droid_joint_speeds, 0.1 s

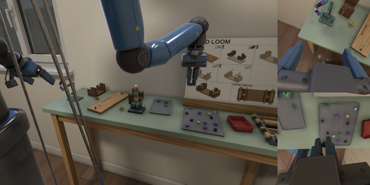R joints 58 5 105 0 -110 -43, 279 -541 991, 0 0 -100, -27 -96 0, 12. L joints -21 -33 130 -7 -54 11, 372 126 1008, 67 -15 -73, -22 -98 0, 94. Torso joints 831. Base. Camera -312 -246 1197, 92 -10 -37, -11 -99 -2

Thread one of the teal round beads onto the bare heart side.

[-0.59, -0.15, 0.24, 0.00, -0.09, 0.60, 1.00, -0.02, 0.00, 0.00, -0.02, 0.00, 0.03, 0.00, 0.000, 0.000, 0.000, 0.00]
